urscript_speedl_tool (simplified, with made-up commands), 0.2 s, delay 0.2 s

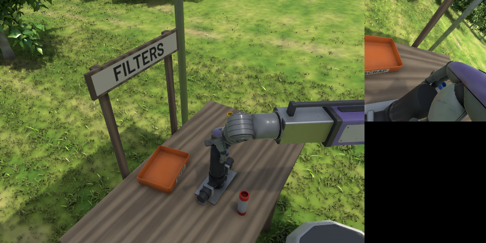R 95 660 644, -1 100 -1, -22 1 98, 59, tips 15 10 122, 24 84 123, 6 84 123, -9 31 78, -18 32 70. Base. Camera 1688, -3 62 78, 100 5 0

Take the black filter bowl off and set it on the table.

speedl(in_tool([-0.002, -0.001, 0.002, -0.01, 0.01, 1.08]), a=5)
rq_move(113)
set_thumb([0.001, 0.024, 0.004])
set_index([0.000, -0.022, 0.000])
set_middle([0.000, -0.028, 0.000])
set_ring([0.000, 0.000, 0.000])
set_little([0.000, 0.000, 0.000])
set_base([0.000, 0.000, 0.00])
